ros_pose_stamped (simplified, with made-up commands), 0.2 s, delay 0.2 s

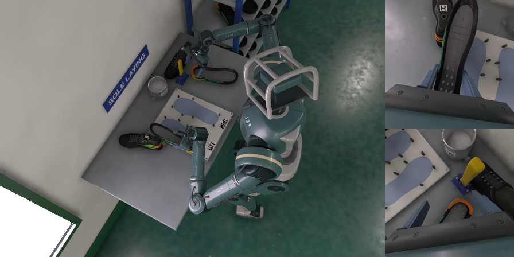R 465 -339 123, 32 31 -90, 75 -66 4, 100. L 434 76 99, 54 -8 -84, -19 -98 -3, 52. Base. Camera 110 713 1715, 15 -40 -90, -97 -24 -6
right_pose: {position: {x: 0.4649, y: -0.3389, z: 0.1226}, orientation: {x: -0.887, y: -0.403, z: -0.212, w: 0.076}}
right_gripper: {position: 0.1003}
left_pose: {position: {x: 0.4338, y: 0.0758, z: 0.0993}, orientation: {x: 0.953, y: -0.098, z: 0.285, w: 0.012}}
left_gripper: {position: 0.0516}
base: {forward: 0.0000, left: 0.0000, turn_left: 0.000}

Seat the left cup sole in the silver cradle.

right_pose: {position: {x: 0.4538, y: -0.3438, z: 0.1176}, orientation: {x: -0.822, y: -0.537, z: -0.169, w: 0.091}}
left_pose: {position: {x: 0.4333, y: 0.0754, z: 0.0952}, orientation: {x: 0.960, y: -0.102, z: 0.260, w: 0.017}}
left_gripper: {position: 0.0420}
base: {forward: 0.0001, left: 0.0000, turn_left: 0.000}
